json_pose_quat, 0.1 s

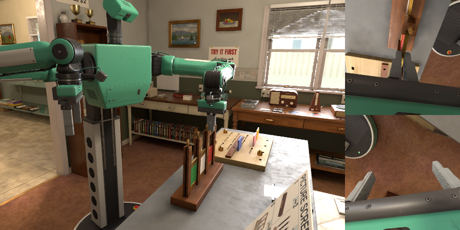R 436 -412 320, 0 0 -100, 82 -58 0, 110. L 565 119 217, 0 0 -100, -96 -28 0, 5. Base. Camera 1106 -704 527, -66 71 -25, 73 68 1
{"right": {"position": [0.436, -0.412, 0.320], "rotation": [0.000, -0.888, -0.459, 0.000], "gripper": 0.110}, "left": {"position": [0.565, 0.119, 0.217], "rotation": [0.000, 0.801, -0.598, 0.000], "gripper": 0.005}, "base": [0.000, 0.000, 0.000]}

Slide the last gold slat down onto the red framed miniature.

{"right": {"position": [0.437, -0.412, 0.320]}, "left": {"position": [0.565, 0.119, 0.190], "rotation": [0.000, 0.801, -0.598, 0.001], "gripper": 0.000}}
